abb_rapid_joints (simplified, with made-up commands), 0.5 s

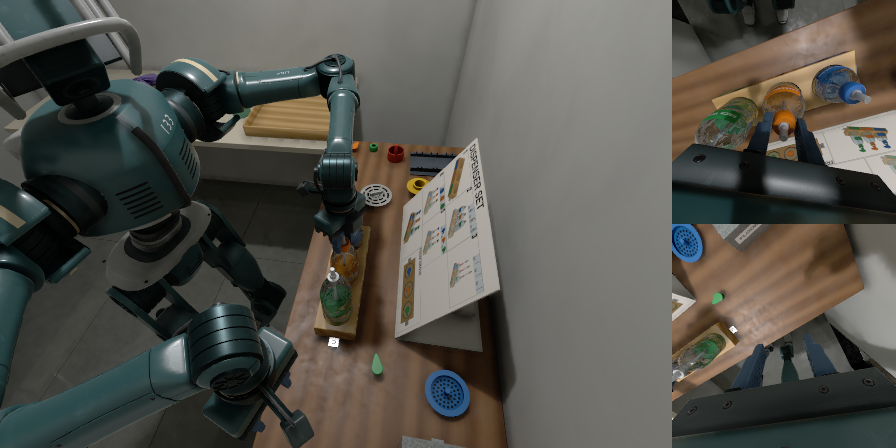R joints 92 45 -78 91 -88 103 50, 500 -238 1105, 0 1 -100, -8 -100 -1, 52. L joints 93 36 -97 104 -89 85 52, 443 122 1010, 1 0 -100, 28 96 0, 31. Torso joints 457. Base. Camera 661 -300 1624, -31 57 -76, 90 43 -5
T_ROB_R: MoveAbsJ [91.7,45.3,-77.9,90.9,-88.3,103.0,50.4], v10, fine, tool0;
T_ROB_R: g_MoveTo 52.3;
T_ROB_L: MoveAbsJ [93.2,35.5,-96.6,104.2,-89.0,84.6,52.1], v10, fine, tool0;
T_ROB_L: g_MoveTo 30.8;
Set_torso [456.9];
Set_base [0.0,0.0,0.0];

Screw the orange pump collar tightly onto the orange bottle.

T_ROB_L: MoveAbsJ [92.9,35.5,-96.1,104.1,-89.1,85.1,32.0], v10, fine, tool0;
T_ROB_L: g_MoveTo 25.1;
Set_base [0.1,0.3,0.0];
